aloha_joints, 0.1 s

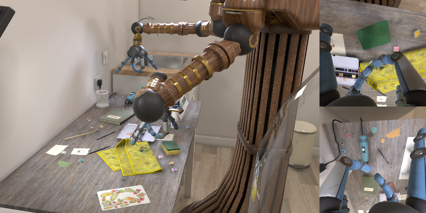R joints 87 81 -91 96 81 -90 -114, 561 -661 214, 0 0 -100, -55 84 0, 21, tips 0 -20 163, 144 0 160, 0 20 163, -146 0 157. L joints 41 65 -114 133 54 -88 51, 402 42 70, 3 -5 -100, -69 72 -6, 9, tips 0 15 163, 136 0 165, 0 -14 163, -137 0 165. Torso joints 346. Base. Camera 342 1566 749, 3 -95 -33, -100 -4 3
[0.711, 1.138, -1.989, 2.317, 0.937, -1.537, 0.893, 0.05, 0.000, 0.015, 0.163, 0.136, 0.000, 0.165, 0.000, -0.014, 0.163, -0.137, 0.000, 0.165, 1.521, 1.422, -1.587, 1.671, 1.420, -1.570, -1.998, 0.11, 0.000, -0.020, 0.163, 0.144, 0.000, 0.160, 0.000, 0.020, 0.163, -0.146, 0.000, 0.157, 0.346, 0.000, 0.000, 0.000]

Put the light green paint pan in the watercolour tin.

[0.575, 1.182, -1.946, 2.228, 0.986, -1.462, 0.669, 0.03, 0.000, 0.014, 0.162, 0.137, 0.000, 0.164, 0.000, -0.012, 0.161, -0.137, 0.000, 0.164, 1.521, 1.422, -1.586, 1.672, 1.421, -1.571, -1.997, 0.10, 0.000, -0.020, 0.162, 0.147, 0.000, 0.156, 0.000, 0.020, 0.162, -0.146, 0.000, 0.157, 0.345, 0.000, 0.000, 0.000]
